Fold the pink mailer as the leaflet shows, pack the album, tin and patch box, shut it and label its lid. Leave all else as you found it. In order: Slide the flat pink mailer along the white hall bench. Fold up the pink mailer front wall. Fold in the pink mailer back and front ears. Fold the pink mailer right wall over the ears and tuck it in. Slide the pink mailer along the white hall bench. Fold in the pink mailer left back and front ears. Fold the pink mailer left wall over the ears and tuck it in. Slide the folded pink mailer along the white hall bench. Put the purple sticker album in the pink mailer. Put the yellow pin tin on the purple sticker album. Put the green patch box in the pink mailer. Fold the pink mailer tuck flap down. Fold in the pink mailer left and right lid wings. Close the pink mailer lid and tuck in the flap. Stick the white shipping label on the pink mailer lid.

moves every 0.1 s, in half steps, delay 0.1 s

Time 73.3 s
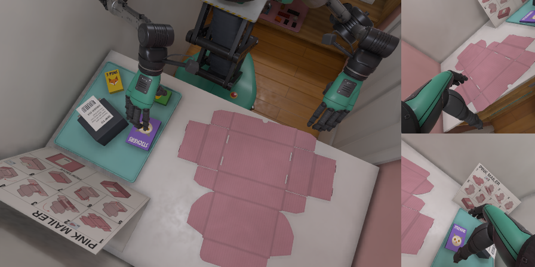C573 R461667316501600500453500412096t515488623i521606624m504606625r487607622l472604602e426647405 L582676321500600501547499588096t515512623i521394624m504394625r487393622l472396602e623681398

hold
L474500499
L432504495498500502500
L400506491
L392506490496502502500
L392504492
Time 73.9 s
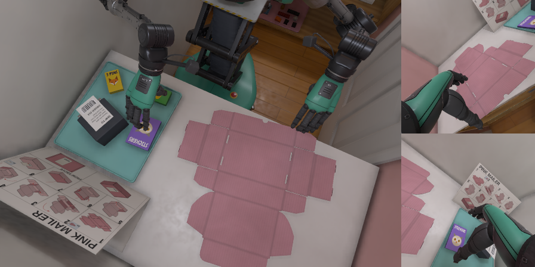C573 R461668316501600500453500412096t515488623i521606624m504606625r487607622l472604602e426647405 L568677319499600500547500588096t515512623i521394624m504394625r487393622l472396602e624678394

L394504493496502504500
L394504493
L392506490496502504500e507388430
L408506492
L438504495
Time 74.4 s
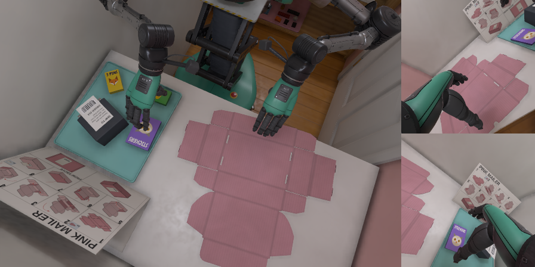C573 R461668316501600500453500412096t515488623i521606624m504606625r487607622l472604602e426647405 L540678317499600497548503587096t515512623i521394624m504394625r487393622l472396602e626659378

R500498502 L458500496498498504500e490334481
L462500496e475344485
L458502498
L444502494
L420502491498502504500
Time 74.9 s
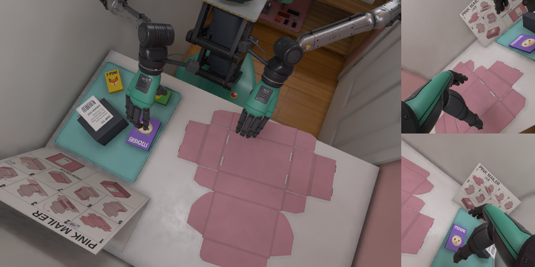C573 R461667316501600500453500412096t515488623i521606624m504606625r487607622l472604602e426647405 L527679316498600496548505588096t515512623i521394624m504394625r487393622l472396602e618615369

L398504491496502504500
L390506492496502504500
L408504494
L450500499
L486498500
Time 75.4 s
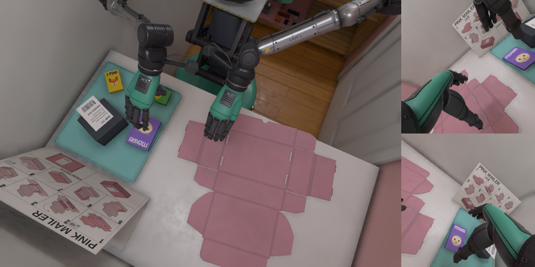C573 R461668316501600500453500412096t515488623i521606624m504606625r487607622l472604602e426647405 L505681314497600494549507587096t515512623i521394624m504394625r487393622l472396602e597601359

hold
hold
hold
hold
B499504502
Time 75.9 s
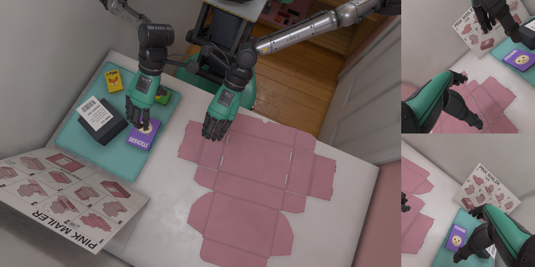C573 R461667316501600500453500412096t515488623i521606624m504606625r487607622l472604602e426647405 L505680314496600493548508587096t515512623i521394624m504394625r487393622l472396602e595601358

B496512507
B493521513
B490529518
B488537522
B486542525
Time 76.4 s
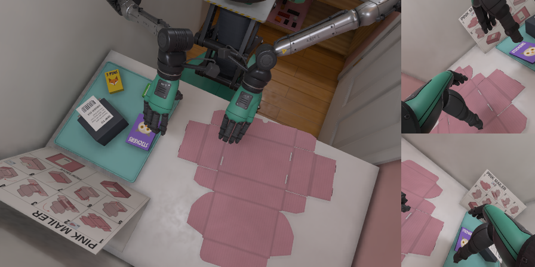C573 R480668311501600500458500409096t515488623i521606624m504606625r487607622l472604602e441647399 L524680311497600493544508589096t515512623i521394624m504394625r487393622l472396602e612601360

B484546528
B483548529
B483548529
B484546528
B486542526
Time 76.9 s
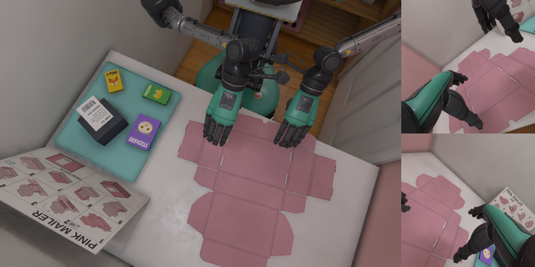C573 R521667304501600500467500405096t515488623i521606624m504606625r487607622l472604602e472647387 L564680309497600493534508594096t515512623i521394624m504394625r487393622l472396602e647601366

B488536522
B490529518
B493521512
B496512507
hold
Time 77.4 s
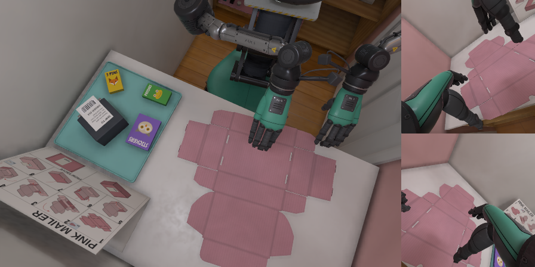C573 R544667303500600500473500404096t515488623i521606624m504606625r487607622l472604602e490647382 L587680309497600493529508595096t515512623i521394624m504394625r487393622l472396602e666601371

hold
hold
hold
hold
R502496501 L502498501
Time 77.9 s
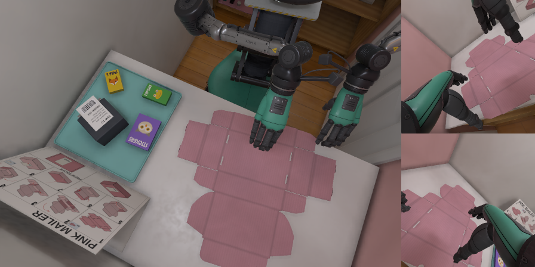C573 R543667302501600500473500404096t515488623i521606624m504606625r487607622l472604602e490647382 L586680309497600493529508595096t515512623i521394624m504394625r487393622l472396602e666601371

R499484502e516514501 L499486502e499486504
R499468502e534522505 L499466502e496464507
R501456503e545514511 L499454502e492450510
R501462503e546508513 L501460503e492452506
R501478503e545516511 L502478501e493466502
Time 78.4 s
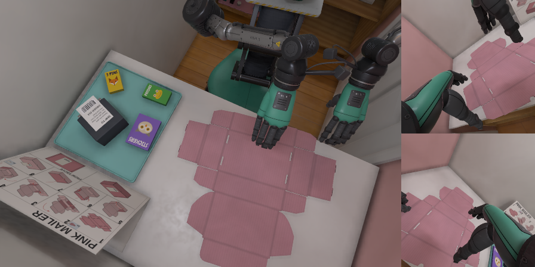C573 R543660303501600500473500404096t515488623i521606624m504606625r487607622l472604602e496650383 L586673310497600492529508595096t515512623i521394624m504394625r487393622l472396602e665595373

R501498498e535524507
Re520520502 L499504497
hold
R500496500
hold
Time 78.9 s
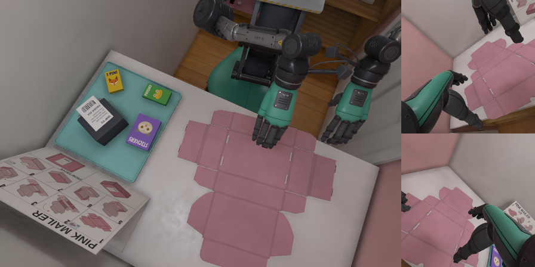C573 R543659302501600500473500404096t515488623i521606624m504606625r487607622l472604602e503653385 L586672309498600493529508595096t515512623i521394624m504394625r487393622l472396602e664591373

E496500
E477501
E446503
E412505
E388506
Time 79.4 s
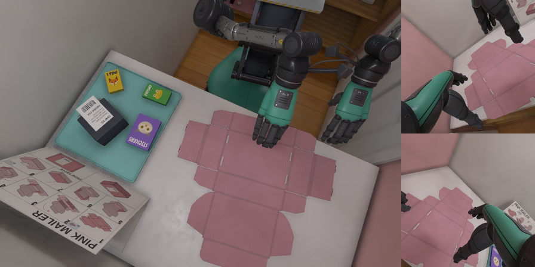C573 R543659302501600500473500404096t515488623i521606624m504606625r487607622l472604602e503653385 L586672309497600493529508595096t515512623i521394624m504394625r487393622l472396602e664591373

E381506
E393505
E422504
hold
hold
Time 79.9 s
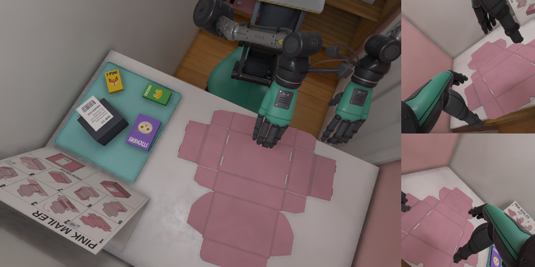C573 R543659302501600500473500404096t515488623i521606624m504606625r487607622l472604602e503653385 L586672309497600493529508595096t515512623i521394624m504394625r487393622l472396602e664591373

hold
hold
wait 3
B500496500
B500485500
B500473500
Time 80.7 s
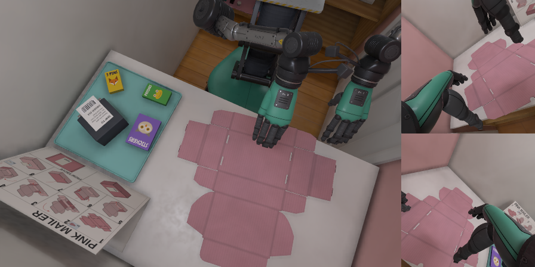C573 R543659302501600500473500404096t515488623i521606624m504606625r487607622l472604602e503653385 L586672309497600493529508595096t515512623i521394624m504394625r487393622l472396602e663591373

B500468500
B500473500
hold
hold
hold
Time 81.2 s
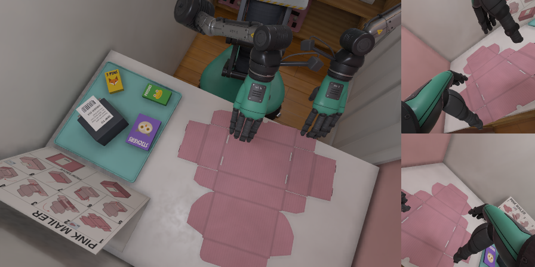C573 R528659307502600500473500404096t515488623i521606624m504606625r487607622l472604602e491653388 L572671314499600492529508595096t515512623i521394624m504394625r487393622l472396602e652591376

hold
hold
hold
hold
hold
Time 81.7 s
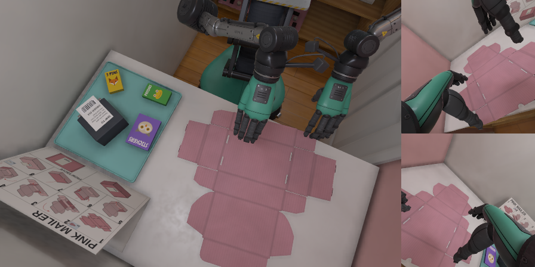C573 R531659306501600500473500404096t515488623i521606624m504606625r487607622l472604602e491653388 L574672313498600493529508595096t515512623i521394624m504394625r487393622l472396602e652591376

hold
hold
hold
Lt507496501i500497499m500499500
Lt537473501i501491496m500491499r500496499
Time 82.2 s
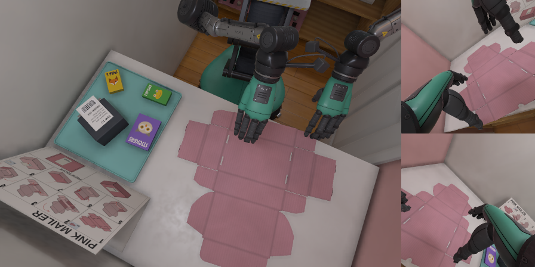C573 R531659306501600500473500404096t515488623i521606624m504606625r487607622l472604602e491653388 L574672313497600493529508595096t515512623i521394624m504394625r487393622l472396602e652591376

Lt558443487i503475486m500478495r498487495l497496497
Lt551418467i505470479m500461483r496472485l494491493
Lt512411453i505470475m500464479r496469480l490484486
Lt483435462i503484485r497478484l491484485
Li501492491m501491491r498489489l493487486
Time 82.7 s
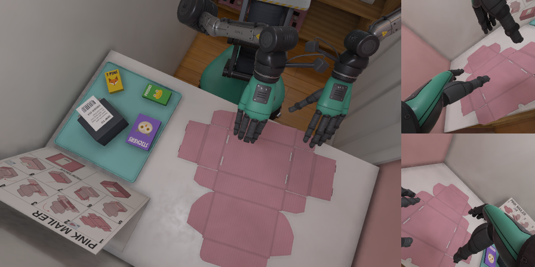C573 R531659306501600500473500404096t515488623i521606624m504606625r487607622l472604602e491653388 L574672313497600493529508595055t580431595i525365607m504356611r484367609l467389598e652591376

Lt487490495i500496495r499496495l497495493
Lt494497499
Rt507504501i500503499m500501500 Lm500499499l499498497
Rt537527501i501509496m500509499r500504499 Li501497496
Rt558557487i503525486m500522495r499513495l497504497
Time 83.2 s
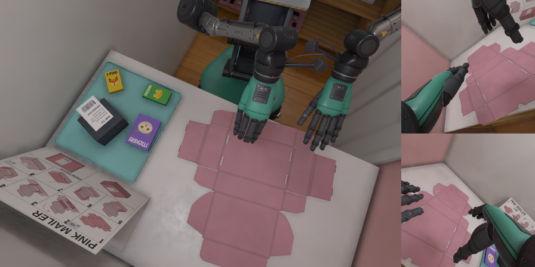C573 R531659306501600500473500404096t516489623i521606624m504606625r487607622l472604602e491653388 L574672313497600493529508595029t556397575i526359601m505347602r482356598l461380589e652591376

Rt551582467i505530479m500539482r496528485l494509493 Lt500499499
Rt512589453i505530475m500536479r495531480l490516486
Rt487563463i503516485l491516485
Rt479533481i501508491m501509491r498512489l493513486
Rt486511495i500504495l497505493 Lt501500500
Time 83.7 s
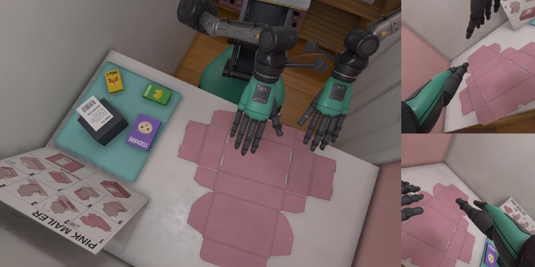C573 R531659306501600500473500404038t572592580i526640602m504650605r483640603l464617593e491653388 L574672313497600493529508595028t556396574i527359601m505346602r482356598l461380589e652591376

Rt492505498
Rl499502497 L502498499
Ri501503496 L507498497
L519494493497500499500t498499500
Rt501500500 L532490487496500500500e529516512
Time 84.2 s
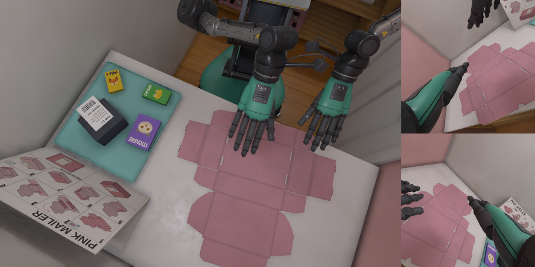C573 R531659306501600500473500404028t556604575i526641600m505653602r482645598l461620589e491653388 L575672312498600493529508595029t557397574i527359601m505347602r482356598l461380588e653591377

L543488485494498500500e540522519
L553490483491498499500t501500500e548530522
Rt499500500 L562490482491500499500e552536529
Rt498501500 L570492481491500499500e558550533
L575498483491498499500t499500500e561558538
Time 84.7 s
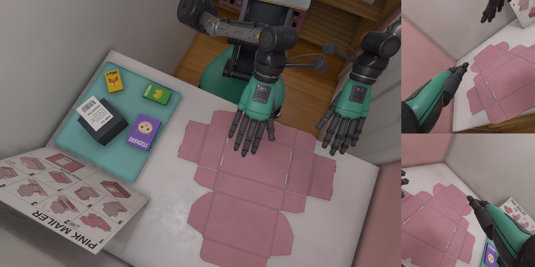C573 R531659306501600500473500404029t558603574i527641600m505653602r482645598l461620589e491653388 L587669308498599486529514595029t557396574i527359600m505347602r482356598l461380588e663597382

Rt499500500 L574502485491500499500e557566540
L570508491491502499500t498499500e553580541
L565516495491502499500t499499500
Rt500501500 L556524501491502499500t499499500
L543530504491504499500t499500500
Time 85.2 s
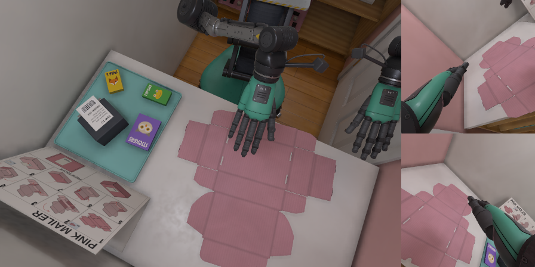C573 R531659306501600500473500404028t556603574i527641600m505653602r482645598l461620588e491653388 L605671304497598479529521593028t556396574i527359600m505347602r482356598l461379588e678616393

L528534506492506501500
L516536507492508501500t497499500e505610535
L501536508492508501500t499500500e492614529
L486532508490510502500e483610526
L475530508491512504500e474602521
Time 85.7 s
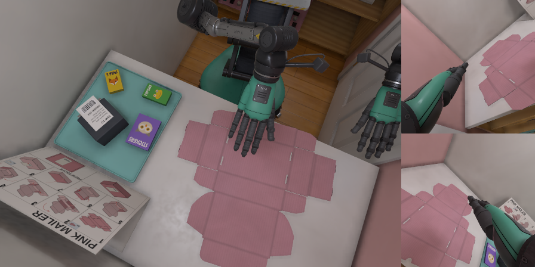C573 R531659306501600500473500404028t556604574i527641600m505653602r482645598l461620588e491653388 L612679306495596471534529590028t554395574i527359600m505347602r482356598l461379588e682645403

L466524507491512504500t501500500e469594519
L460520507491510504500e461586511
L457512506491510504500e458576508
L457508506493510503500e459564506
L461504505493508503500e460552503
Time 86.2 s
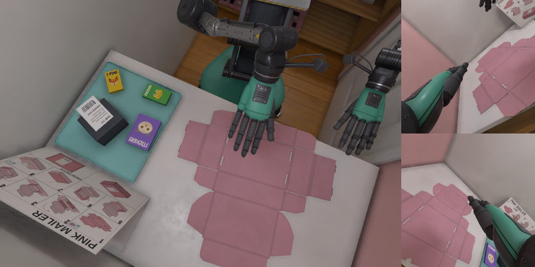C573 R531659306501600500473500404028t556604574i527641600m505653602r482645598l461620588e491653388 L602685307488592464543538582028t556396574i527359600m505347602r482356598l461379588e671672407

L467502503493506503500e467540503
L475500502494506502500e475530502
L484498502e485518500
Le494508500
L498500501
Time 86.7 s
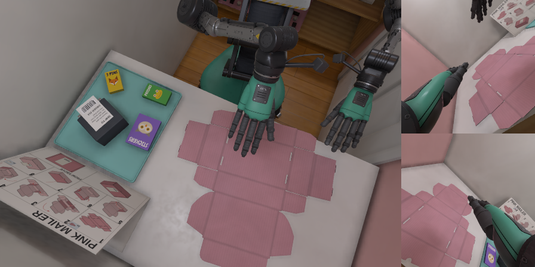C573 R531659306501600500473500404028t556604574i527641600m505653602r482645598l461620588e491653388 L595686308485591461546542578028t556396574i527359600m505347602r482356598l461379588e665679407

hold
hold
hold
Le486516503
Le461540509
Le441556513
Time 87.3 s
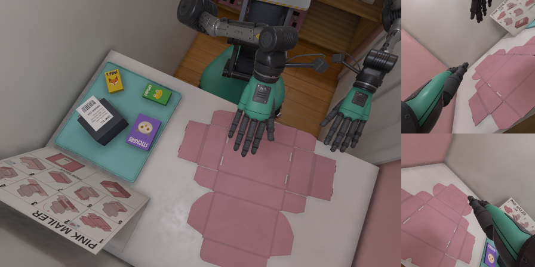C573 R531659306501600500473500404028t556604574i527641600m505653602r482645598l461620588e491653388 L595686308485591461546542579028t556396574i527359600m505347602r482356598l461379588e664680407

Le432556512
L498498501e427552512
Le422548510
L500498500e419542509
Le418538505
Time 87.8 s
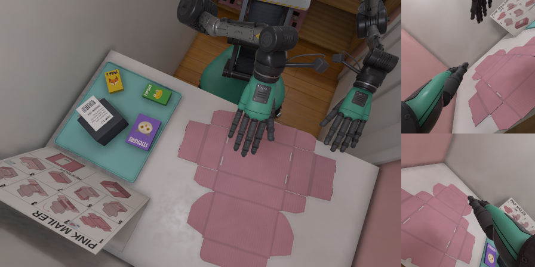C573 R531659306501600500473500404028t556604574i527641600m505653602r482645598l461620588e491653388 L594686308485591461546542578028t556396574i527359600m505347602r482356598l461379588e647693410

Le415530504
Le413524503
Le432514502
L500500500499500498500
hold
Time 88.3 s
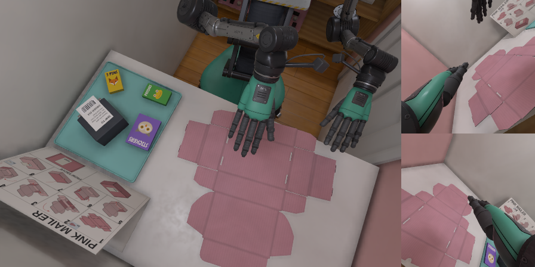C573 R531659306501600500473500404028t556604574i527641600m505653602r482645598l461620588e491653388 L594686308484591461546542578028t556396574i527359600m505347602r482356598l461379588e626701412

hold
hold
R496504500 L499502498
R471534503498496501500e457512515 L497516482506496500500e517494484
R446568505494492502500e425528534 L496534463510492498500e520490470
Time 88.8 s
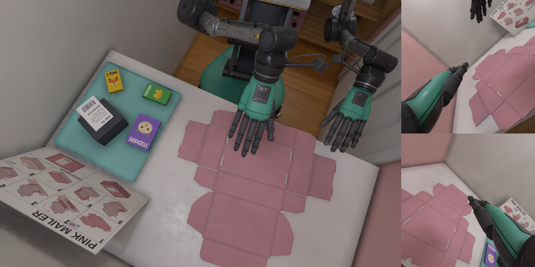C573 R531660306501600500473500404028t556604574i527641600m505653602r482645598l461620588e488654389 L594686307485591461546542579028t556396574i527359600m505347602r482356598l461379588e626700410

R431588506494492500500e422544547 L495542450512492497500
R431590506496490500500 L495542450512492497500
R432588508496490500500 L496542452514490497500
R432586508494490500500 L496544452514490497500
R432588508494492500500 L496544452512492497500
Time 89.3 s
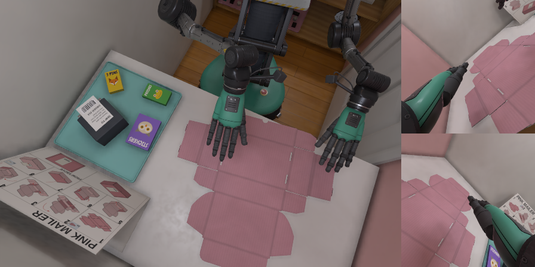C573 R515680307500600495481495402028t556604574i527641600m505653602r482645598l461620588e474664399 L594696296490595470541531586028t556396574i527359600m505347602r482356598l461379588e626698402

R431588506494492502500 L496544452512492497500
R431588506494492502500 L496542452512490497500
R431588506494490500500 L495542450512490497500
R433588505494490500500e468516549 L495542450512492497500
R438582506494492500500e474510543 L497540456510492498500e493476460
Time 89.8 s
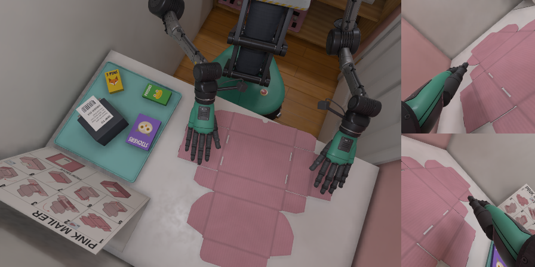C573 R495705308500599489490489401028t556604574i527641600m505653602r482645598l461620588e463673416 L592709283494598483534518592028t556396574i527359600m505347602r482356598l461379588e620693389

R459550506494496502500 L498526473506494500500
R484518504
L500500500
hold
R500504500 L500506500
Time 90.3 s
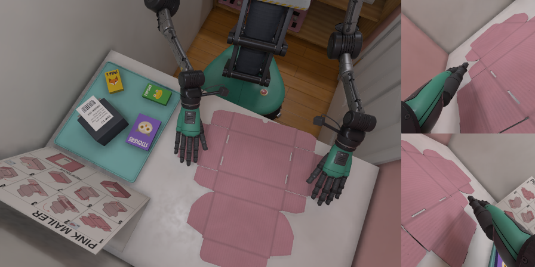C573 R489714309499599486493486401028t556604574i527641600m505653602r482645598l461620588e461674420 L592714278495599487531514594028t556396574i527359600m505347602r482356598l461379588e620691386

R499534498 L498534501
R498564501 L496564501
R499570503 L496570501
R499556503 L496558501
R500544504 L498544505e507504508
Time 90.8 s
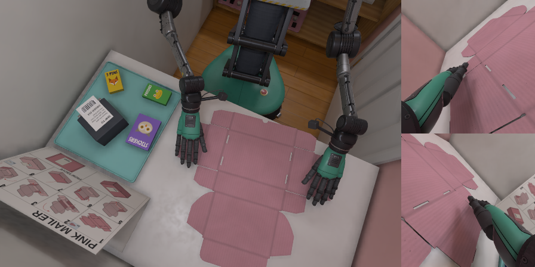C573 R488726309499599486493486401028t556604574i527641600m505653602r482645598l461621588e464677421 L591726278495599487531514594028t556396574i527359600m505347602r482356598l461379588e619693388

R501534504 L499534507e509504507
R501520504i500502497 L500518504
R501514504m500499502 L499510503
Ri501500499m500499502 Li500499498
Ri501500499
